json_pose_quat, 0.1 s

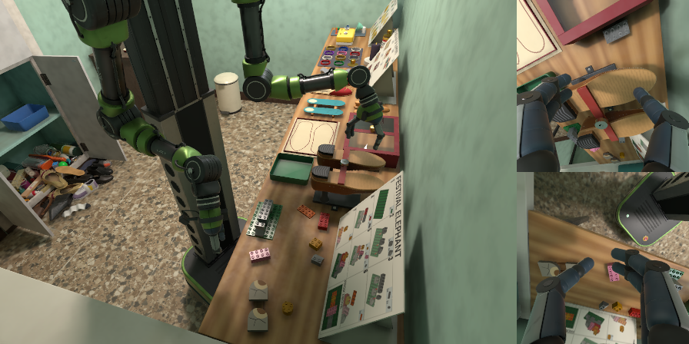R 322 -248 143, 0 0 -100, -77 64 0, 24, tips 0 -21 145, 12 20 146, -12 20 147. L 427 391 183, -5 -4 -100, 100 -8 -4, 89, tips 0 54 146, 12 -52 147, -12 -53 147. Base. Camera 803 -517 869, -54 52 -66, 74 67 -8
{"right": {"position": [0.322, -0.248, 0.143], "rotation": [0.001, 0.422, -0.906, 0.001], "gripper": 0.024, "thumb": [0.000, -0.021, 0.145], "index": [0.012, 0.020, 0.146], "middle": [-0.012, 0.020, 0.147]}, "left": {"position": [0.427, 0.391, 0.183], "rotation": [0.002, -0.734, -0.678, 0.030], "gripper": 0.089, "thumb": [0.000, 0.054, 0.146], "index": [0.012, -0.052, 0.147], "middle": [-0.012, -0.053, 0.147]}, "base": [0.000, 0.000, 0.000]}

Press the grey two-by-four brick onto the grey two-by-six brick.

{"right": {"gripper": 0.025, "index": [0.012, 0.019, 0.146], "middle": [-0.012, 0.021, 0.147]}, "left": {"position": [0.446, 0.441, 0.146], "rotation": [0.012, -0.598, -0.801, 0.005], "thumb": [0.000, 0.053, 0.145]}}
